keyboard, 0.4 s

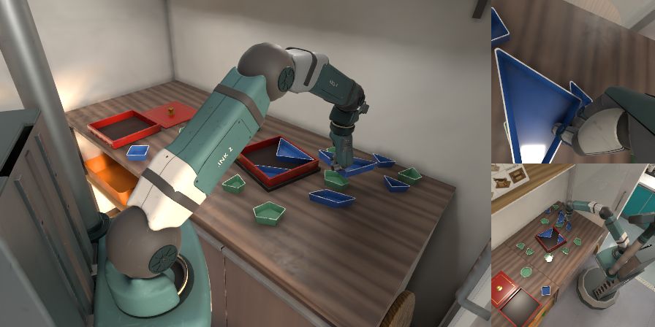R 273 537 805, -19 80 57, 24 60 -77, 0, tips 36 52 120, 21 50 122, 5 41 64. Base. Camera 640, 1 56 83, 100 -1 0

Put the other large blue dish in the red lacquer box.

> a95 w62 q22 j1
